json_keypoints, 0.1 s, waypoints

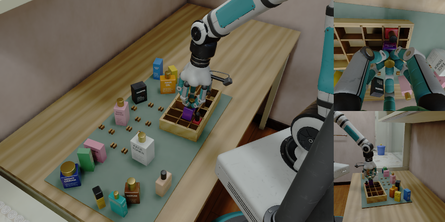R 427 143 885, -1 12 -99, 23 97 12, 13, tips 0 -15 146, 15 -5 146, 9 12 146, -8 11 145, -13 -5 146. Base. Camera -215 538 1545, 66 -31 -69, -42 -91 1
{"arm": {"points": [428.0, 127.9, 1004.1, 422.9, 126.8, 883.0, 430.5, 158.7, 886.9], "thumb": [0.0, -15.2, 145.7], "index": [14.6, -4.9, 145.8], "middle": [8.8, 11.5, 145.8], "ring": [-8.0, 11.4, 145.4], "little": [-13.4, -4.6, 146.0]}, "base": [0.0, 0.0, 0.000]}

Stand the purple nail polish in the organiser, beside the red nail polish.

{"arm": {"points": [427.7, 131.2, 997.9, 422.8, 129.7, 876.7, 430.7, 163.3, 881.0], "thumb": [0.0, 8.8, 129.4], "index": [-17.7, 5.1, 119.6], "middle": [-10.5, -16.2, 119.8], "ring": [10.2, -14.5, 120.4], "little": [18.5, 6.0, 118.2]}}
